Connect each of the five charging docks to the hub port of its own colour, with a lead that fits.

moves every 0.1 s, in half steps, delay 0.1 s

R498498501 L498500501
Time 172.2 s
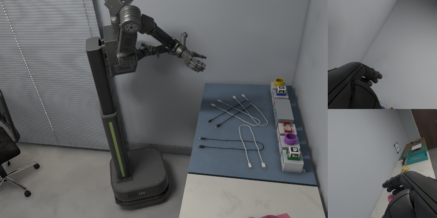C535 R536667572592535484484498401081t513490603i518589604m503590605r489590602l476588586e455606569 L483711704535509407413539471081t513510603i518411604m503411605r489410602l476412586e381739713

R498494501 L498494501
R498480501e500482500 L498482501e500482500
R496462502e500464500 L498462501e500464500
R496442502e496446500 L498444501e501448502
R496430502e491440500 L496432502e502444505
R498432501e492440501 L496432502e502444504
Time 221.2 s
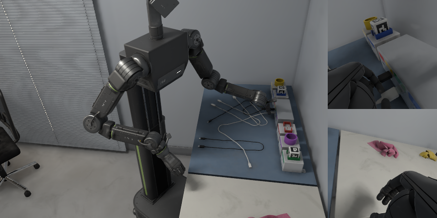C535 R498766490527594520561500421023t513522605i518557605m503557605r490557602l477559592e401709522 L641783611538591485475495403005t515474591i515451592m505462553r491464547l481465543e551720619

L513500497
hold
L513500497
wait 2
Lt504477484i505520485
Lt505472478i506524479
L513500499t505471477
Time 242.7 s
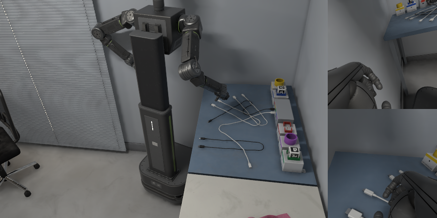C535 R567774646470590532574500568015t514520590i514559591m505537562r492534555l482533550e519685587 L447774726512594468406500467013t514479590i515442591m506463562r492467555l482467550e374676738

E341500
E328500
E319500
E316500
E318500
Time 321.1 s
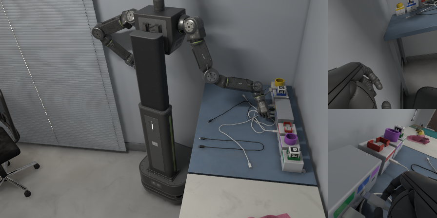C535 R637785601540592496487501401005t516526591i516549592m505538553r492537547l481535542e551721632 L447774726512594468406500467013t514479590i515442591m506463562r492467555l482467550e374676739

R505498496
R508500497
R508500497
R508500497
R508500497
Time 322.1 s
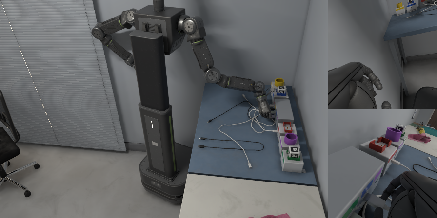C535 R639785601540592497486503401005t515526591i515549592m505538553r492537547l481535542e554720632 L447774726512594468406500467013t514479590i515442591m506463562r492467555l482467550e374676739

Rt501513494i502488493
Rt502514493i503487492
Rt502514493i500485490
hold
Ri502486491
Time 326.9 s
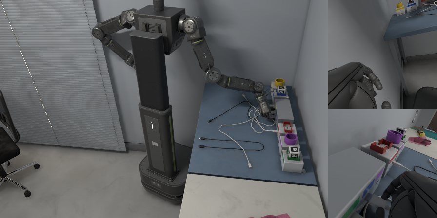C535 R640785600540591494488499401004t513527590i515549592m505538553r492537547l481535542e555719631 L447774726512594468406500467013t514479590i515442591m506463562r492467555l482467550e374676738

R510500499
R510500499
hold
R509500501
hold
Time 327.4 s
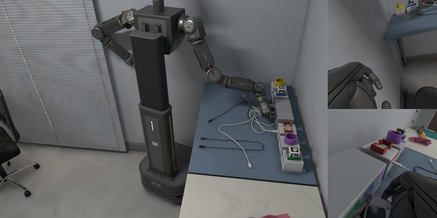C535 R640785600540591495488500401004t512527590i515549592m505538553r492537547l481535542e555719631 L447774726512594468406501467013t514479590i515442591m506463562r492467555l482467550e374676739

hold
hold
R505500502t508525483i506476481r500499500
R501500502t508527481i507475479
R498500501t508528480
R497500499
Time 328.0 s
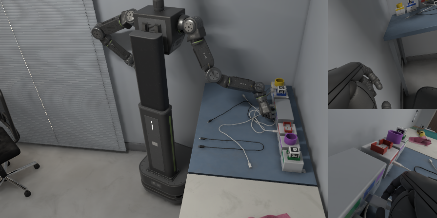C535 R640785600541591495488500401004t514527590i515549592m505538553r492536547l481535542e555719631 L447774726512594468406500467013t514479590i515442591m506463562r492467555l482467550e374676738

R497500499
R499500496
R501500497
R505500496
R508500497
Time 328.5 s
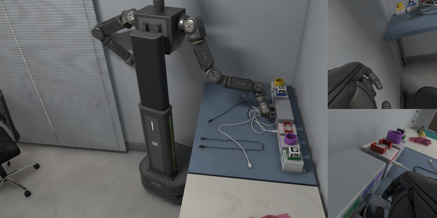C535 R640785600540591495488499401004t514527591i515549592m505538553r492536547l481535542e554719631 L447774726512594468406500467013t514479590i515442591m506463562r492467555l482467550e374676738

R511498496
R511498496
R513498495
hold
hold
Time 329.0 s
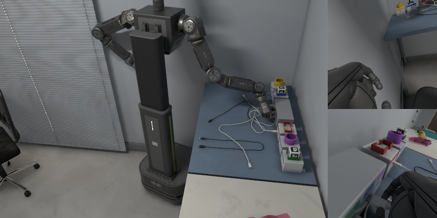C535 R640785600540591495488500401004t513527591i515549592m505538553r492536547l481535542e555719631 L447774726512594468406500467013t514479590i515442591m506463562r492467555l482467550e374676739

hold
hold
R508500499
R509500501
R510500503
R511500502
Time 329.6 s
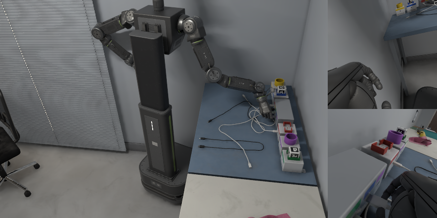C535 R641785600540591495488500401003t513528590i515549592m505538553r492536547l481535542e556719631 L447774726512594468406500467013t514479590i515442591m506463562r492467555l482467550e374676739

R513500502
R515500501
hold
R517500500
hold
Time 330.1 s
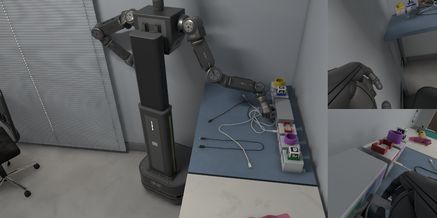C535 R641785600540591495487500401003t513528590i515550592m505538553r492536547l481535542e556719632 L447774726512594468406501467013t514479590i515442591m506463562r492467555l482467550e374676739

hold
hold
R517500500
R518498502
R520498501t507526480i507474478
R522498501
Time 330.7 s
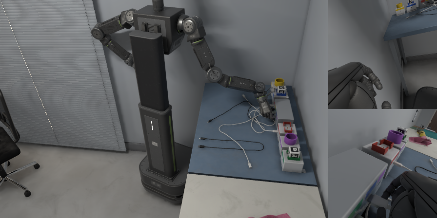C535 R641785600540591495487500401003t512528590i515550592m505538553r492536547l481535542e557719632 L447774726512594468406501467013t514479590i515442591m506463562r492467555l482467550e374676738

hold
hold
hold
hold
R505500502t504514492i503484491
R494500502t501500500i500499500
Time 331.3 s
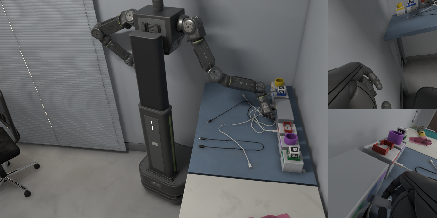C535 R642785600540591495487500401003t510529589i515551592m505538553r492536547l481535542e558719632 L447774726512594468406501467013t514479590i515442591m506463562r492467555l482467550e374676739

R492502501501500502500t500499500i500501500
Rt500498500
R490502501500504500500t500498500i500501500
R487500505499506498500t500498500i500502500
R481500507499508496500t501495500i499504499m500499503r500500502l500499503
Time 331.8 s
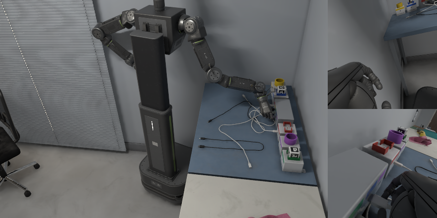C535 R641785600540591495487500401006t511527589i515553592m505538553r492536547l481535542e555719631 L448774726512594468406500467013t514479590i515442591m506463562r492467555l482467550e374676738

R480498509499510496500t503495501m500498506r500499503
R484498508499508496500t504495501i500501499m500499506r500498506l501498505
R487500507499508496500t504495502m500500505l500500503
R491500505m500500504r500500503l500500503
Rr500500502
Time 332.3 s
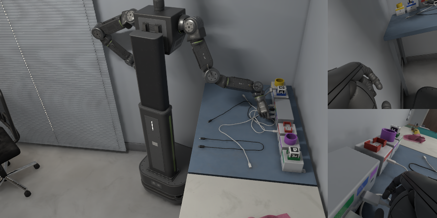C535 R637785601542590492481500402011t515523590i514556591m505537560r492534553l482533547e552721633 L447774726512594468406500467013t514479590i515442591m506463562r492467555l482467550e374676738

Rr500500502
Rl501500501
Rt499497501r500500501l501499501
Rr500500501
R501496502t498497501
R500494500
R500492500t498497500
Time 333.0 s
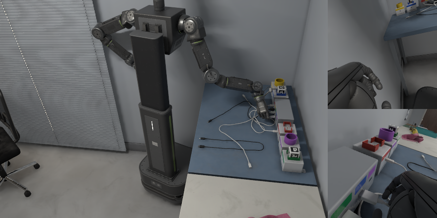C535 R637785601542590491480499402011t516522591i515556591m505536562r492534555l482533550e552721633 L447774726512594468406500467013t514479590i515442591m506463562r492467555l482467550e374676738

R497492499t498498500
R497494499502500499500t498498500
hold
hold
Rt499500500
